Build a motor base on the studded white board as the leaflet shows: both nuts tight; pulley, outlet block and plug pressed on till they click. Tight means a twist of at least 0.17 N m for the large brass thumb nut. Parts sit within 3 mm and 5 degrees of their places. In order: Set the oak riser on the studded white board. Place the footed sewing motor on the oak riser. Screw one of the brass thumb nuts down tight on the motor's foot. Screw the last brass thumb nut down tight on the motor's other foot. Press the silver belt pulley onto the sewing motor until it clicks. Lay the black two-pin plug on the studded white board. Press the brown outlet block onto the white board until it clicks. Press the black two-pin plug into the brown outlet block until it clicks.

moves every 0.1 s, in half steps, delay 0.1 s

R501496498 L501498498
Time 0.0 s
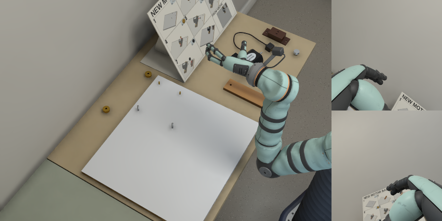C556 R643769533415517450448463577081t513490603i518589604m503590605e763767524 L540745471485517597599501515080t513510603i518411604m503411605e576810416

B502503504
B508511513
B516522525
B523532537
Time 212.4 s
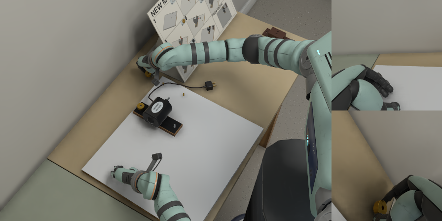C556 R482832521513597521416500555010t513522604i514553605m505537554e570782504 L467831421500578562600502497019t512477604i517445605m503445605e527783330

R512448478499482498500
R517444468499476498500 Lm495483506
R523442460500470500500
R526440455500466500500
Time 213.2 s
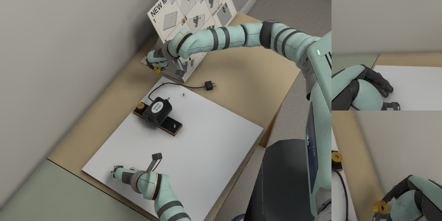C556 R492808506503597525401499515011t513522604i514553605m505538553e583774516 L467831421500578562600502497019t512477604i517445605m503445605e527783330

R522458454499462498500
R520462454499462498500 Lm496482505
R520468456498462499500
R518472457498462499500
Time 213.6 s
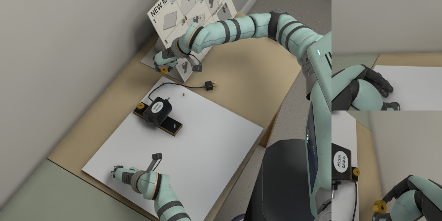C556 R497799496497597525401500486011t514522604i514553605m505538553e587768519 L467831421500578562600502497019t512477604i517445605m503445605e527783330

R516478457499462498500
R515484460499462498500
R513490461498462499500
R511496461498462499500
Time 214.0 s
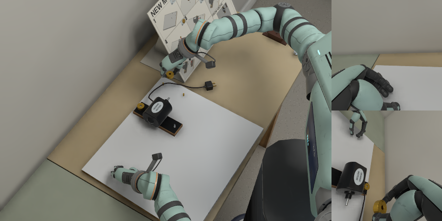C556 R501795487490597523409500459011t514522604i514553605m505538553e589765521 L467831421500578562600502497019t512477604i517445605m503444605e527783330

R510502464500464500500
R509508466500464500500 Lm496482505
R507514467499462498500
R505520467499462498500
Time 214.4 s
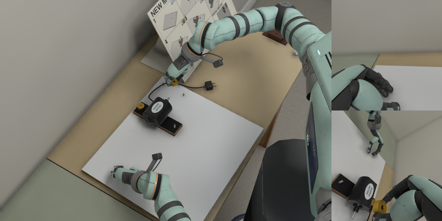C556 R504796480484597520422500438011t514522604i514553605m505538553e590765521 L467831421500578562600502497019t512477604i517445605m503444605e527783330

R503524468499464498500
R502528470499464498500 Lm496481505
R500534471500462500500
R500538471498462501500e488534483
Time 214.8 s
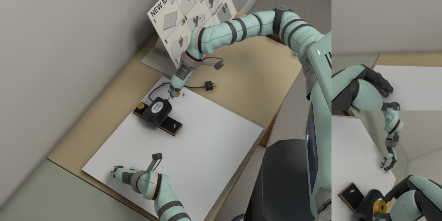C556 R505802472480597514446501416011t514522604i514553605m505538553e588770519 L467831421500578562600502497019t512477604i517445605m503444605e527783330

R500542471499464498500e487536479
R498546473499464498500
R498548473500462500500
R497546476500466500500
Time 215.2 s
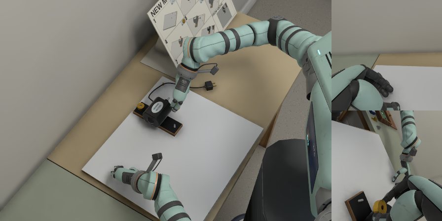C556 R505811466477597508468500405011t514522604i514553605m505538553e585776515 L467831421500578562600502497019t512477604i517445605m504444605e527783331

R496540478500470500500 L499524498
R497532482500476500500
R497522489500484500500 Lm495481504
R496512493500490500500
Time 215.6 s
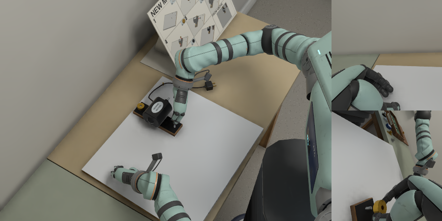C556 R505820461476597502492500400011t514522604i514553605m505538553e581781510 L467831421500578562600502497019t512477604i517445605m504444605e527783330

R497504497
R499500498501500498500
hold
hold
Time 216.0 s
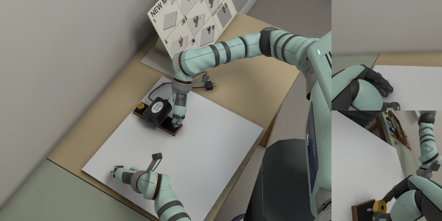C556 R505822461476597501495500400011t514522604i514553605m505538553e580781510 L467831421500578562600502497020t512477604i517445605m503444605e527783331

hold
R496502501 Lm496482505
R494504502498500501500 Lm496482506
R494504502
R496504501
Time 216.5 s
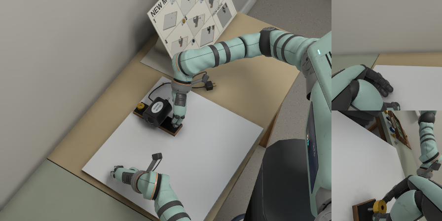C556 R505822461476597501495499400011t514522604i514553605m505538553e580782510 L467831421500578562600502497020t512477604i517445605m503444605e527783331

hold
hold
R498500499
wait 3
R496502499501500502500
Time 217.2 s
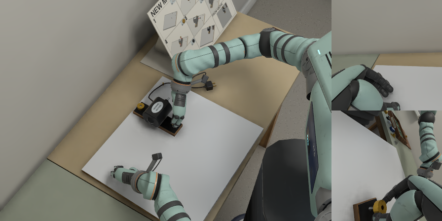C556 R505823461476597501495499400011t514522604i514553605m505538553e580782509 L467831421500578562600502497019t512477604i517445605m503444605e527783331

R496504499t503517495i501485495
R498506499
R498508499
R498510499
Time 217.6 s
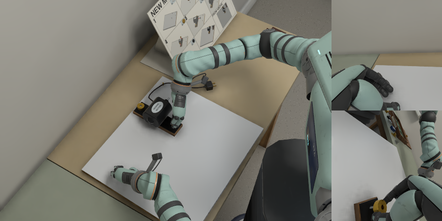C556 R504824461475597501495500400010t516522604i513553605m505538553e581783509 L467831421500578562600502497019t512477604i517445605m503444605e527783331

R498510499
R498508501t500515495
R498504501
hold
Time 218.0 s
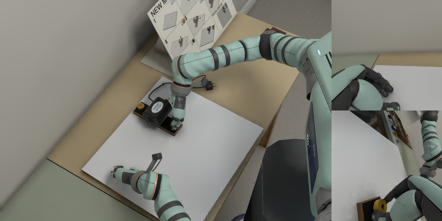C556 R504826461475597501495500400010t516523604i513554606m505538553e581784508 L467831421500578562600502497019t512477604i517445605m503444605e527783331

Rt499514496i503482494
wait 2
Rt499507498i501491497
R498500501t501500500i500500501
Rt500499500i500501500
Rt500498500i500501500
Rt500498500i500501499
Rt500497500i500502499
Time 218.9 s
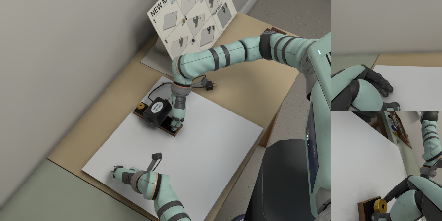C556 R504826461475597501495500400013t516521604i512557606m505538553e581784508 L467831421500578562600502497019t512477604i517445605m503444605e527783331

R498500499498500501500t499494500i500507499m500500502
Rt498496500m500500505
Ri501503500
Rm500500505
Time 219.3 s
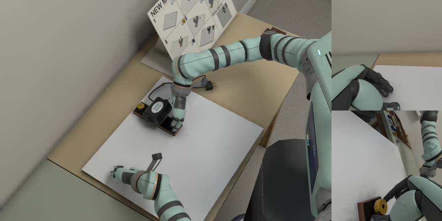C556 R504826461474597500495499400021t514517604i512563605m505537556e581784508 L467831421500578562600502497019t512477604i517445605m503444605e527783331

Rt499500500i500499500m500500504
Rm500499504
R498498499500500494500
R496498499500500485500 Lm495481505
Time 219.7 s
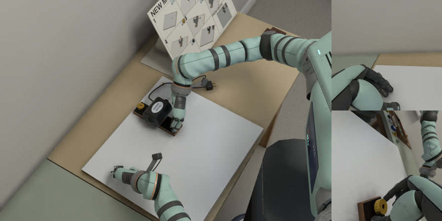C556 R504826461475597500495499400020t513517604i513563605m505537562e581784508 L467831421500578562600502497019t512477604i517445605m503444605e527783331

R496498501500500479500
R498498501500500473500
R498498501500500473500
R496498499500500479500
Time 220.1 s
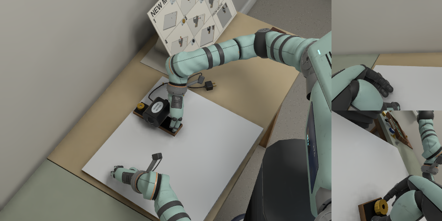C556 R505826461489599500495499400020t513517604i512562605m505536562e575781508 L467831421500578562600502497019t512477604i517445605m503444605e527783331

R496498499498500488500
R498498501498500494500
hold
R498500499
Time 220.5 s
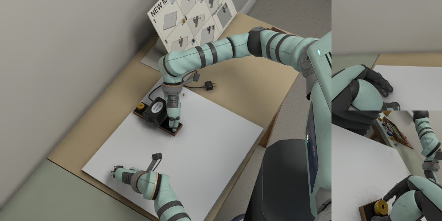C556 R505826462499600499495499400020t513517604i512562605m505536562e571779508 L467831421500578562600502497019t512477604i517445605m503444605e527783331

hold
Rt499504500i500495500
hold
Ri500495500 Lm496481505
Rt500503501i500495500
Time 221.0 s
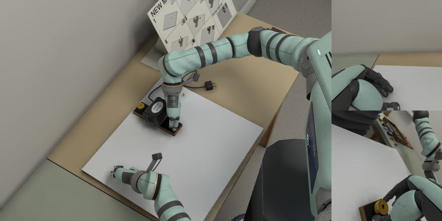C556 R505826461499600499495499400016t513519604i513559605m505536562e571779508 L467831421500578562600502497019t512477604i517445605m503444605e527783331

Ri500497500
Rt500504500i500500499
Rt500505500i500501500
Rt500503500
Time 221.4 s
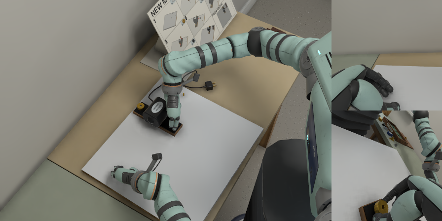C556 R505826461499600499495499400011t513523605i512558606m506536562e571779508 L467831421500578562600502497019t512477604i517445605m503444605e527783331

Rt501505499i501492499
Rt501511496i502486496m500500498
Rt502516495i503483495m500500497
hold
Rt502516495i502484495m500500497
hold
Rm500500497
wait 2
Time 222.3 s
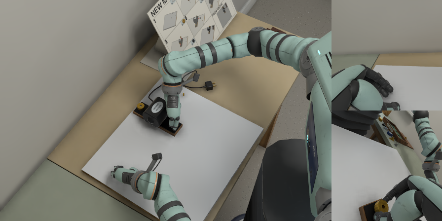C556 R505826461499600499495499400009t513525604i513556605m506536556e571779508 L467831421500578562600502497019t512477604i517445605m503444605e527783331

Rt501509498i501491498m500500502 Lm495481505
Rt500496500i500504500m500500503
Rt499495500i502505500m500500504
Rt493497500i506503500
Rt489502500i511498500m500500502
Rt487506500i512494500
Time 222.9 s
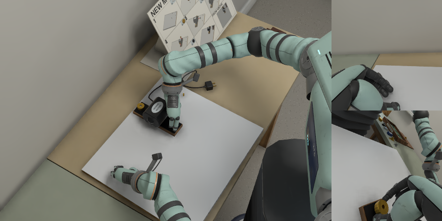C556 R505826461499600499495499400015t508521605i517560605m506536560e571779508 L467831421500578562600502497019t512477604i517445605m503444605e527783331

Rt491508500i508493500m500501502
Rt500510500i501491499
Rt509514498i494486496
Rt514516497i492484494
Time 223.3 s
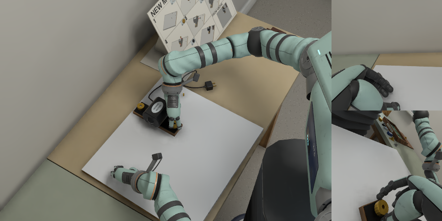C556 R505826461499600499495499400002t499529605i526551605m506537562e571779508 L467831421500578562600502497019t512477604i517445605m503444605e527783331

Rt515510498i493488495m500500501
hold
Rt513511497i493487495
Rt513513496
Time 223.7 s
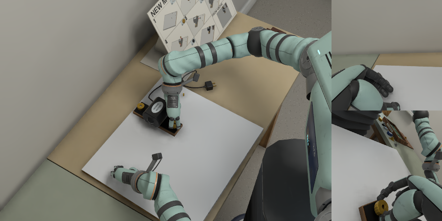C556 R505826461499600499495499400004t503528605i524552605m506537563e571779508 L467831421500578562600502497019t512477604i517445605m503444605e527783331

Rt513515495i494486494
Rt513516494i494485494 Lm496481505
hold
Rt511518493i497483494
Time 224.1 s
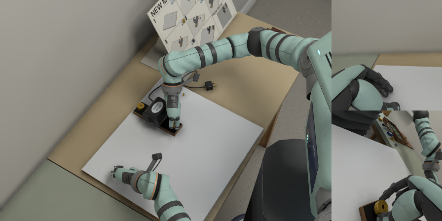C556 R505826461499600499495499400009t508525605i517555606m506537563e571779508 L467831421500578562600502497019t512477604i517445605m503444605e527783331

hold
Rt502500499i498501499
Rt500496500i498504500
Rt499496500i499504500
